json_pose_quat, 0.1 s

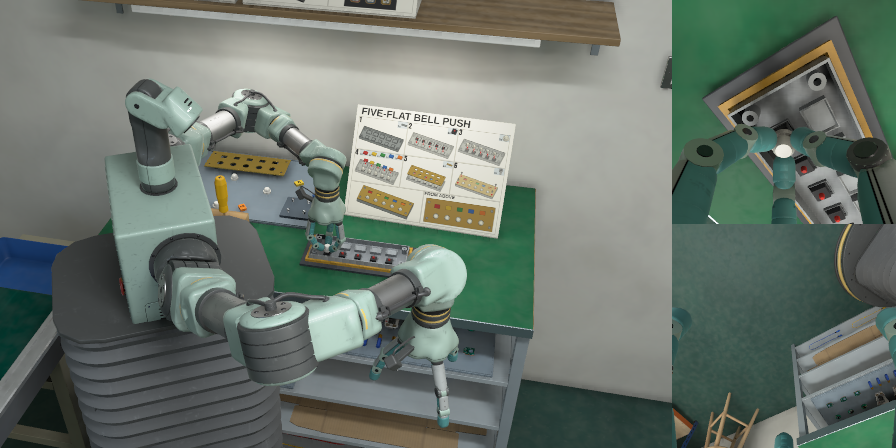R 383 -438 276, 0 0 -100, 0 100 0, 142, tips 0 -82 147, 71 41 147, -71 41 147. L 419 242 44, 0 0 -100, 49 87 0, 14, tips 0 14 146, 13 -8 146, -14 -8 146. Base. Camera -16 -1226 1254, 24 76 -60, 95 -30 0
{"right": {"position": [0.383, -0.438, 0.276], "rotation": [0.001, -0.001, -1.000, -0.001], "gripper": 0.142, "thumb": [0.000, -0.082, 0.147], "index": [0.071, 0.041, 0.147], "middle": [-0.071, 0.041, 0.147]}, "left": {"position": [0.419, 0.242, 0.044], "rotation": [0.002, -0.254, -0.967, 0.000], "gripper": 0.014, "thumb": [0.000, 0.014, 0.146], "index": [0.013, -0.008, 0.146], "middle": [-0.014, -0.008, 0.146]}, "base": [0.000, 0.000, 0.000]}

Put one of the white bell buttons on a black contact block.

{"right": {"rotation": [0.000, -0.001, -1.000, -0.001]}, "left": {"position": [0.419, 0.242, 0.040], "rotation": [0.001, -0.254, -0.967, 0.000], "gripper": 0.000, "thumb": [0.000, 0.012, 0.145], "index": [0.010, -0.006, 0.145], "middle": [-0.011, -0.006, 0.145]}, "base": [0.000, 0.000, -0.001]}
